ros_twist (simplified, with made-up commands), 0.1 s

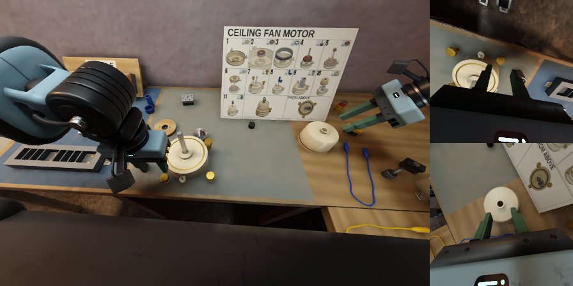R 521 -371 932, 12 49 -86, 97 -24 0, 40. L 344 164 922, 1 0 -100, -6 100 0, 40. Base. Camera 201 5 1250, 57 4 -82, 6 -100 0

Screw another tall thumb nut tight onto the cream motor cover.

right_twist: {linear: {x: 0.000, y: 0.000, z: 0.000}, angular: {x: 0.00, y: 0.00, z: 0.00}}
right_gripper: {position: 0.040}
left_twist: {linear: {x: -0.001, y: 0.000, z: -0.035}, angular: {x: 0.00, y: 0.00, z: 0.00}}
left_gripper: {position: 0.040}
cmd_vel: {linear: {x: 0.000, y: 0.000}, angular: {z: 0.00}}
